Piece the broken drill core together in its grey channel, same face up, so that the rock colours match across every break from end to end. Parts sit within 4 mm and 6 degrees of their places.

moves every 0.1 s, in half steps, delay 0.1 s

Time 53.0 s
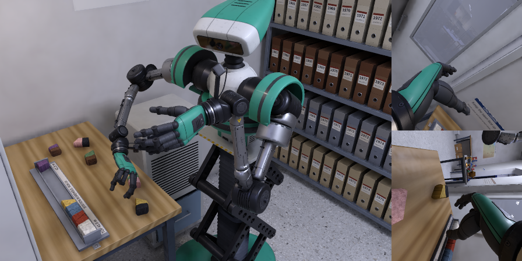C530 R428711505467573440581490443068t515505625i524588625m506589626r490540566l479539559e437648622 L468600434403513520519491598096t515512623i521394624m504394625r487393622l472396602e539675456

R529508508497458499500
R529510508497458499500
R529508508498458501500
R529508508498458501500
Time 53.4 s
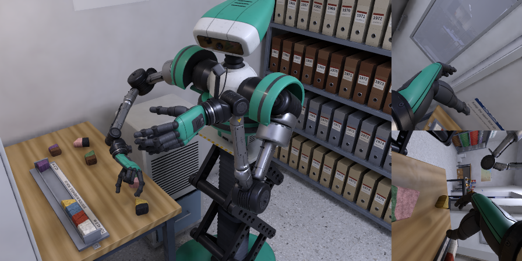C530 R434713506484573433593489465068t515505625i524588625m506589626r490540566l479539559e437652620 L468600434403513520519491598096t515512623i521394624m504394625r487393622l472396602e539675456

R527508509498458501500
R528510506497460499500
R528510506499462498500
R525508505500466500500
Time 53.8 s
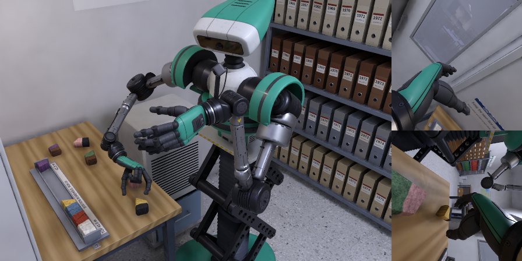C530 R441715507506571430599489496068t515505625i524588625m506589626r490540566l479539559e437657613 L468600434403513520519491598096t515512623i521394624m504394625r487393622l472396602e539675456

R518506505500472500500
R514504503500480500500
R508502502500488500500
hold
